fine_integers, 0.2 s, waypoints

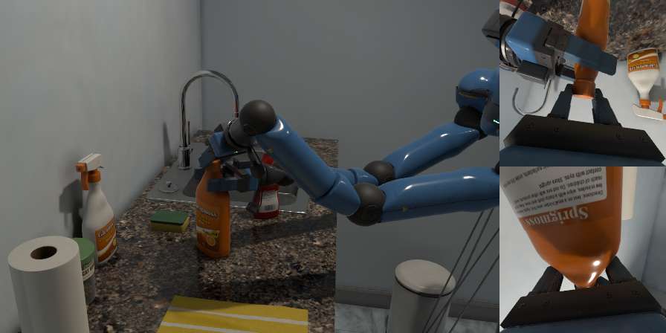R 800 277 203, 79 60 9, -60 80 1, 71. L 785 265 250, 56 -51 -65, 68 73 0, 38. Camera 516 1328 681, 15 -91 -38, -98 -17 2
79967,27682,20307,-4740,14256,5272,7114,78461,26478,25003,8430,21515,-3855,3844

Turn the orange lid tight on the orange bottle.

80030,27862,18627,-4984,14397,5364,6185,78693,26531,24764,10251,20880,-4695,2896
